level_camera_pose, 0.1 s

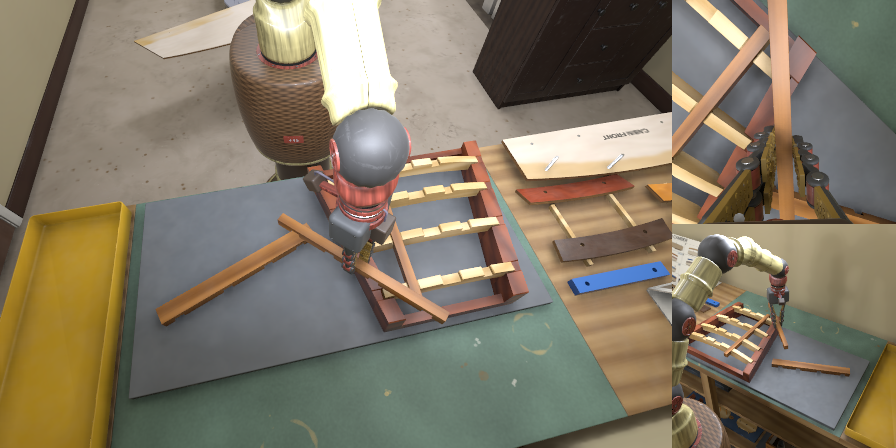R 36 541 245, -1 100 -1, -55 -1 -83, 17. Base. Camera 684, 1 86 51, 100 -1 0
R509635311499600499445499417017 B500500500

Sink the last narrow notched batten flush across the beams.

R521635319500600500433500426008
